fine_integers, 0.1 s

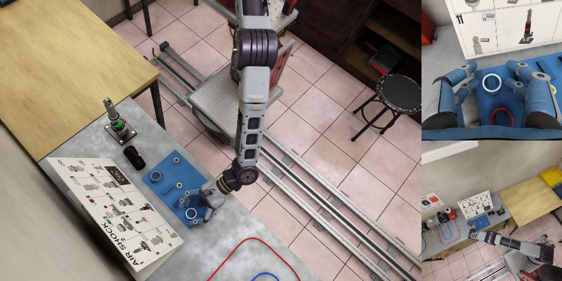R 764 431 836, 81 -18 -56, -22 -98 0, 50, tips 19 -33 147, 18 33 147, -18 32 146, -18 -33 146. Base. Camera 917 601 1907, -34 -27 -90, -70 71 6
76383,43067,83578,26667,-3016,14267,5017,1863,-3295,14673,1842,3322,14692,-1842,3237,14620,-1842,-3281,14626,0,0,0

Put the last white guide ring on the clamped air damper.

76382,43069,83479,26670,-3013,14267,5001,1863,-3302,14671,1842,3336,14690,-1842,3340,14715,-1842,-3214,14544,-1,3,1
